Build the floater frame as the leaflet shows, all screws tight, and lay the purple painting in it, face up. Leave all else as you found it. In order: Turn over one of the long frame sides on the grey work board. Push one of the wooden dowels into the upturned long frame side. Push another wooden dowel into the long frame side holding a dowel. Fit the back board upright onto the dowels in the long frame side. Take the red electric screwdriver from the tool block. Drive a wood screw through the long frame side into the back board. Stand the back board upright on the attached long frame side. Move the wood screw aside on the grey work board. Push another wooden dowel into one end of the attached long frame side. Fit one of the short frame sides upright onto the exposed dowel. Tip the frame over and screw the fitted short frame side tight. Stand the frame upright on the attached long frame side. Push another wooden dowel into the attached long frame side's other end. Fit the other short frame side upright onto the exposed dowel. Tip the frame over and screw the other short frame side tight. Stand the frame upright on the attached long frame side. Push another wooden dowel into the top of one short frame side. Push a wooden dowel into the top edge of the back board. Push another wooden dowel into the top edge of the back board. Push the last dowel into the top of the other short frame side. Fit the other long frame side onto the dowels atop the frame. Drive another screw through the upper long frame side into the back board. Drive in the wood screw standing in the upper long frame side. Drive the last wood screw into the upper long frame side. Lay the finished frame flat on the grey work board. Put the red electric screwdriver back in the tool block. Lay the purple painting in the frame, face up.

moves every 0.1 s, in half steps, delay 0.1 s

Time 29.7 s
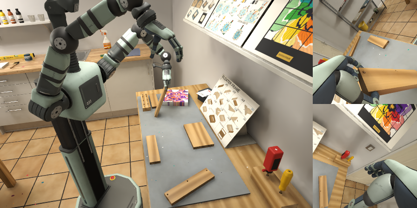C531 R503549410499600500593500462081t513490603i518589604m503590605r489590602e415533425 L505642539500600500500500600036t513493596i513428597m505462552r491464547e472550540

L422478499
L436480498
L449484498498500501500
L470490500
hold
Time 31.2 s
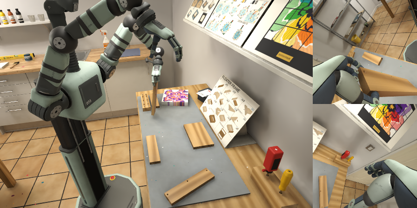C531 R503549410500600500593500462081t513490603i518589604m503590605r489590602e415533425 L491632532500600500523500597036t513493596i513428597m505462552r491464547e463539532

L529498428500538500500
L527498428500538500500e518514479
L526496429499538498500e516514487
L526496429499538498500e520518487
L527496431499538498500
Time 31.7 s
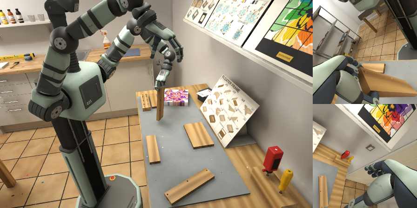C531 R503549410499600500593500462081t513490603i518589604m503590605r489590602e415533425 L499632513500600500556500583036t513493596i513428597m505462552r491464547e468542524

L529498428500538500500
L529498428500538500500
L529498428499538498500
L527498428499538498500
L526498429500538500500
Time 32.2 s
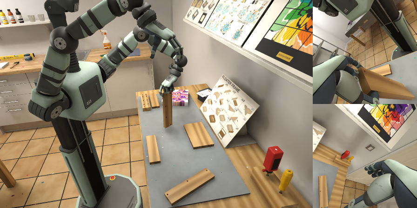C531 R503549410499600500592501462081t513490603i518589604m503590605r489590602e415533425 L507632494500600500581500559036t513493596i513428597m505462552r491464547e475550520

L526498429500538500500
L527498431499538498500
L527500431499538498500
L524504435499536498500
L512520455500532500500e516550462
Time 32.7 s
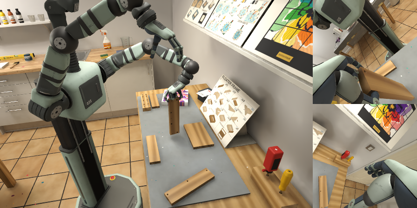C531 R503549410499600500593500462081t513490603i518589604m503590605r489590602e415533425 L515632476500600500596500528036t513493596i513428597m505462552r491464547e486567517

L501534477500526500500
L494532494
L495522503499504498500
L494512514
L492506527
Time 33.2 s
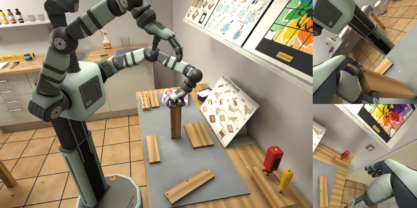C531 R503549410499600500593500462081t513490603i518589604m503590605r489590602e415533425 L516640472500600500599500514036t513493596i513428597m505462552r491464547e488576511

L489502538
L489500542
L492500527
hold
L496500500
